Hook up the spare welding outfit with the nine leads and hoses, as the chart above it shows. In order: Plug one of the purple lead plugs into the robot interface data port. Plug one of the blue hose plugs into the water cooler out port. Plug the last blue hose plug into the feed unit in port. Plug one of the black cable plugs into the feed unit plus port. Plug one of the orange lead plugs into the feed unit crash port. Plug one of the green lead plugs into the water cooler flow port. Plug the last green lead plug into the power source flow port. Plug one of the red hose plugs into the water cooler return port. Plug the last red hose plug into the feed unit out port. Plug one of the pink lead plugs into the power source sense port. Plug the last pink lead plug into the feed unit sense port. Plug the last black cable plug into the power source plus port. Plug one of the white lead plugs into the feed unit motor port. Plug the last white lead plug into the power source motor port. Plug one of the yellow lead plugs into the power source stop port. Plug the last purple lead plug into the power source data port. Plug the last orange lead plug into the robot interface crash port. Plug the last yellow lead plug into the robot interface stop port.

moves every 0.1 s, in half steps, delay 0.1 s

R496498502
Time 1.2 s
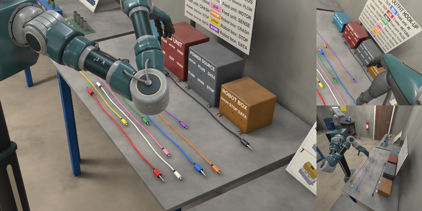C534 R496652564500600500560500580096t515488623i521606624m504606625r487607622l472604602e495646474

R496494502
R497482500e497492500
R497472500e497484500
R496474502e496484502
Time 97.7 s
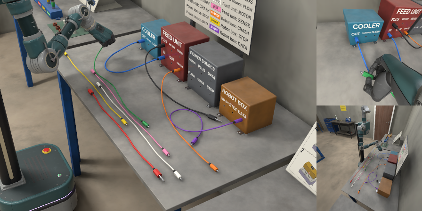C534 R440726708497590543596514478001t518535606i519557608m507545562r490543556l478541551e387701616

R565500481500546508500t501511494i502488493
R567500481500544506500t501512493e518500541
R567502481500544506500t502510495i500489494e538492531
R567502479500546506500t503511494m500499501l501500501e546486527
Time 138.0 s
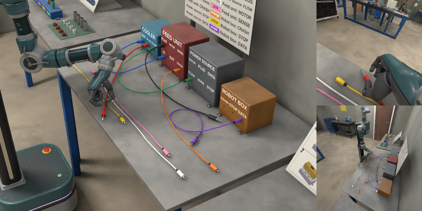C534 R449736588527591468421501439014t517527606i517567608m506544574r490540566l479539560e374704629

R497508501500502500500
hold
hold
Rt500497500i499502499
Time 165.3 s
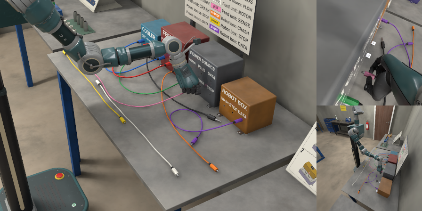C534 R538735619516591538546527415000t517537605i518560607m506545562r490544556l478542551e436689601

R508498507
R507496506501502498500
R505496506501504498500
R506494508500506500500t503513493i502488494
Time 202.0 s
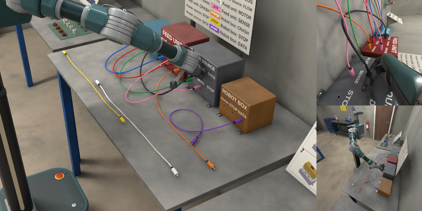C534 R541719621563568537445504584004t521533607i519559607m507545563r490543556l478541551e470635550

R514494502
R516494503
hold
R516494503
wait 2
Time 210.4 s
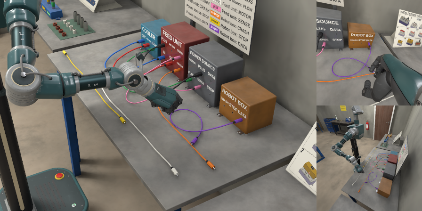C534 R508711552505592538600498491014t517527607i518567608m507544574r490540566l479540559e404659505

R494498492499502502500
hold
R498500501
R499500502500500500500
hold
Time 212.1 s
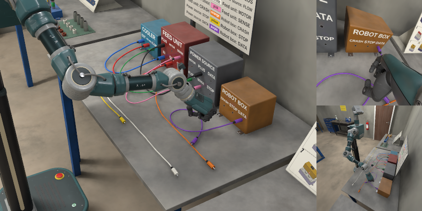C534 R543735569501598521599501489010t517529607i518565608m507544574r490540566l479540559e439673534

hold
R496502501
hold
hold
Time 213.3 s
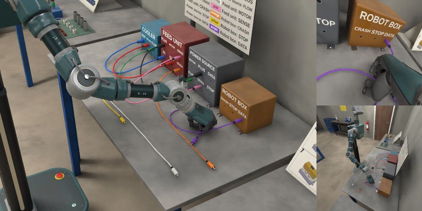C534 R543746570503598521599499490010t518529606i518565608m507544574r490540566l479540559e440677539

Rt500503500i500497500
Rt500505500i500495500
hold
Ri501495500
Ri501495500
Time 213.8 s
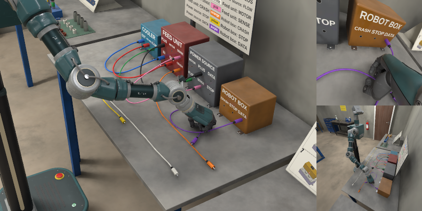C534 R543746570503598521599500490004t518533606i518561608m507544574r490540566l479540559e440677539

Rt500501500
Rt500502500i500495500
Rt500503500i500495500
Rt500503500
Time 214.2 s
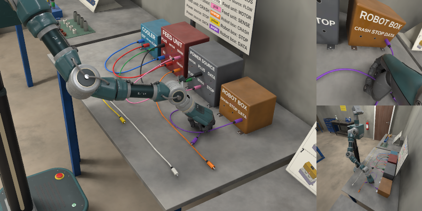C534 R543746570503598521599500490000t518535606i519555608m507544574r490540566l479540559e440677539

Rt500503500i501495499
Rt500503500i501496499
Rt500504500i501496499
Ri501496499
Rt500504498i500495497r500500499
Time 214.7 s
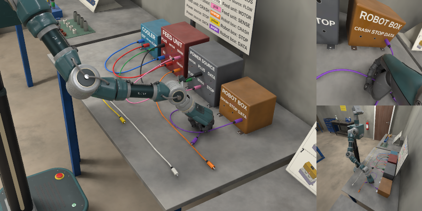C534 R543746570503598521599499490000t518538607i520552608m507544574r490540566l479540559e440677539

Rt501514491i502486490m500500498r500500497l500500498
Rt503522484i505479482m500500497
Rt504525482i506478481m500500497r500500497l501500497
Rm500500497r500500497
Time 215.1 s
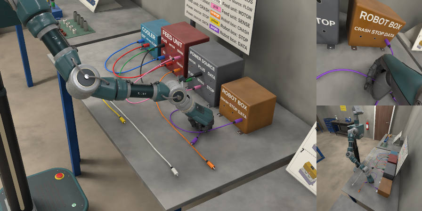C534 R543746570503598521599499490000t518538606i519551608m507544571r490540564l479540557e440677539

Rm500500497r500500497l501501498
Rm500500497r500500497l500500498
Ri506478480m500500497r500500497l500500498
Rm500500497l500500498
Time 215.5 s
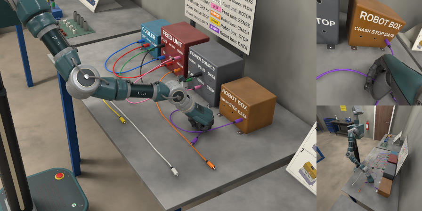C534 R543746570503598521599499490000t518538607i519551608m507544568r490540561l479540555e440677539

R498502501m500500497r500501497l500501498
R499504504500498500500m500500497l500501498
R498504514500490500500l500501498
R498504529500480500500m500501498r500501499
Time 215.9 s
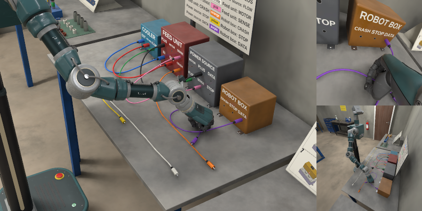C534 R543746570503598521600499491000t518538607i519551608m507544564r490541557l478541552e440677539

R496504543500470500500l500501499
R493504552500464500500r500501499
R490504553500462500500r499501499
R488502548500464500500r499501499
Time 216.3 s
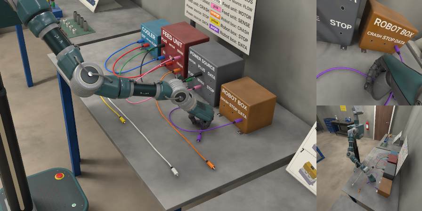C534 R543746578498598521599499513000t518539607i519551608m507545563r490542556l478542551e444676542

R488502532502476501500r499501499
hold
Rr500501500
R494502505
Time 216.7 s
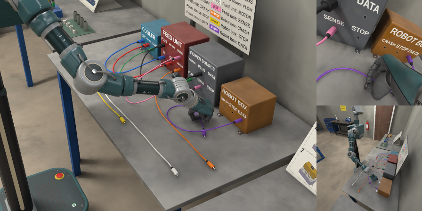C534 R542746583495598521597499526000t518539607i519551608m507545563r489542556l478542551e445676543

hold
hold
hold
R485504521501484498500
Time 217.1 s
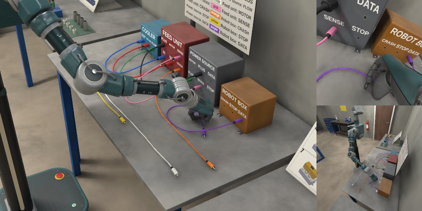C534 R542746583495598521597499526000t518539607i519551608m507545563r490543556l478542551e445676543

R476504537501468498500
R472504544500462500500
R471504541500462500500
R466502536500460500500
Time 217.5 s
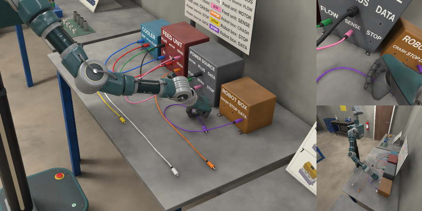C534 R538746590492598519587498549000t518539607i519551608m507545563r490543556l478542551e446676546

R462502528500460500500
R456502520500460500500
R453502511500460500500
R449502502500460500500
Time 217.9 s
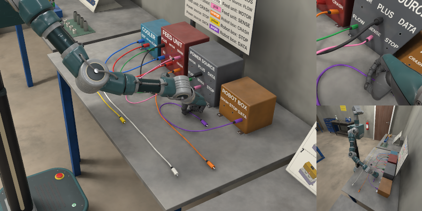C534 R531746595488598516572498569000t518539607i519551608m507545563r490543556l478542551e446676546

R447502495500462500500
R449502483502464501500
R455502470502470501500
R471502466499482502500
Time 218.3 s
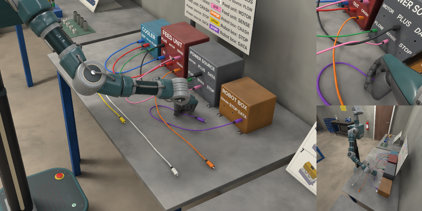C534 R522746592484598512552498586000t518539607i519551608m507545563r490543556l478542551e444676543

R485502468499492502500
R494502479
hold
hold
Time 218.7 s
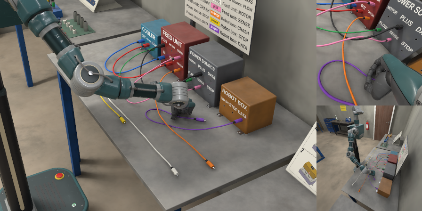C534 R519746587483598511547498588000t518539607i519551608m507545563r490543556l478542551e443675540

hold
R495502482
R494502465
R496502459
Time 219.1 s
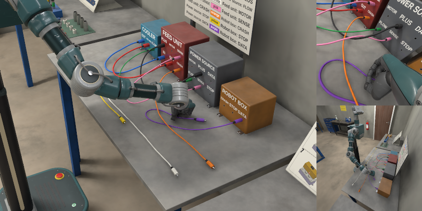C534 R519746585483598511547498588000t518539607i519551608m507545563r490543556l478542551e443675540

R495502467
R496502480
hold
hold
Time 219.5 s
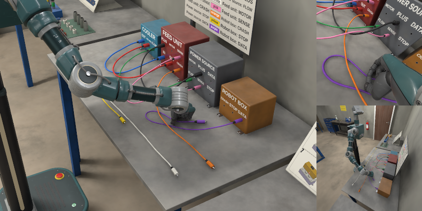C534 R519746579483598511547498588000t518539607i519551608m507545563r490543556l478542551e442674538

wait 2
Rt503522484i505480483m500500501l500499501
Rt501510492i502493492m500500502r500498504l501498502
Rt499494498i499510498m499500506r500497508l501499505
Rt499488501i498516500m499499506r500498506l501498505
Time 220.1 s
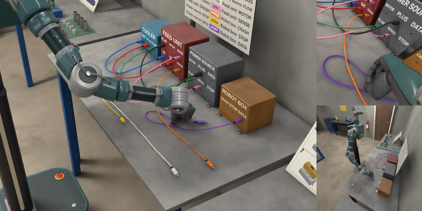C534 R519747579483598511547498588000t518539606i519552608m507545564r490542558l478541552e442674538

Rt499485503i498516501
Rt499487504i498512502m500500503r500500502l500500502
Rt499491501i499505500m500500505r500500502l500500502
Rt499493501i500499500r500500502
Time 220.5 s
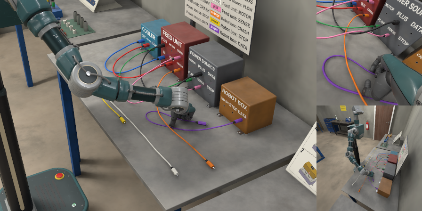C534 R519746579483598511547498588015t518527606i517569608m506544570r490540564l478540557e442674538

R496500499t500500499i501497499l501499502
Rt500509498i501492497m500500498r500500499l501500500
R496496499t501516495i502487494m500500497r500500497l501500498
R498494501t501517494i502486493m500500497
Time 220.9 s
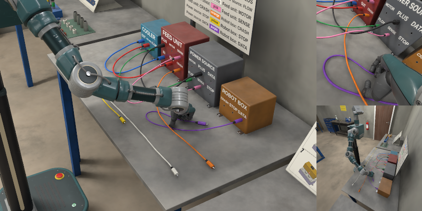C534 R518747579483598511547498588010t517529605i518565606m506544573r490540565l479539558e442674537

R498484501t500495502i499505503m500500502r500500502l500500502
R497468503r500500502l500500502e501484482
R498448501t499487505i498512506r500500502
R498434499t499494502i499504501r500500501l500500501
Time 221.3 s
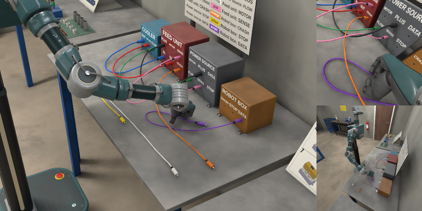C534 R519742579483598511547498588010t518530605i518565607m506544573r490540565l479539559e441673535

R498442501t500498501m500500501
R498470501
R496492501500500500500i500499500
hold
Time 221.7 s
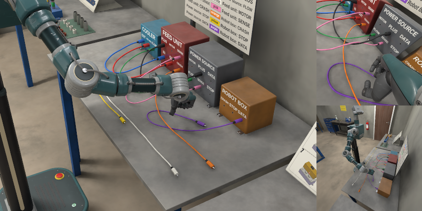C534 R518733579483598511547498588014t517526607i517568608m506544574r490540566l479539560e441669530

hold
R479488515500502500500
R459478532499506502500
R436472552501512504500
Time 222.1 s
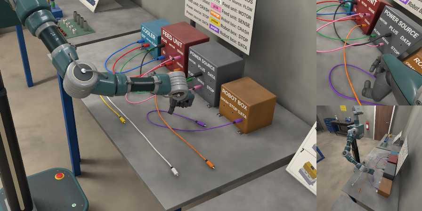C534 R515731582483598511549499587014t517526607i517567608m506544574r490540566l479539560e438668527

R418472565502516507500
R405478574502518507500
R402488575502518507500
R400496575503520509500
